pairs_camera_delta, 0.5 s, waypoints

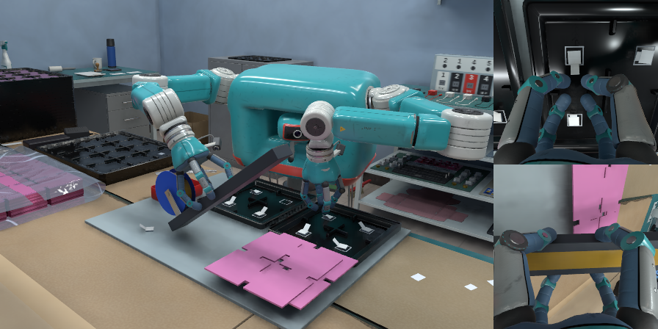R -68 63 901, 50 85 -18, -5 -18 -98, 58, tips 0 -37 122, 37 0 122, 0 34 122, -34 0 122. L 179 94 1050, 12 88 46, 99 -15 2, 22, tips 0 18 123, 18 0 123, 0 -17 123, -18 0 123. Base. Camera 1219, 2 -95 -31

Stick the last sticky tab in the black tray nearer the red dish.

R: position x=-46 y=+10 z=+86 rotation rx=+12.5 ry=-4.4 rz=+14.2 grip=-15 thumb thumb_x=+0 thumb_y=+30 thumb_z=-13 index index_x=-41 index_y=-3 index_z=-20 middle middle_x=+2 middle_y=-37 middle_z=-18 ring ring_x=+37 ring_y=-3 ring_z=-19 | L: position x=+0 y=+0 z=+1 rotation rx=-0.1 ry=+0.0 rz=+0.0 thumb thumb_x=+0 thumb_y=+0 thumb_z=+0 index index_x=-1 index_y=+0 index_z=-1 middle middle_x=+0 middle_y=+0 middle_z=+0 ring ring_x=+0 ring_y=+0 ring_z=+0 | base forward=+0 left=+0 turn_left=+0.0
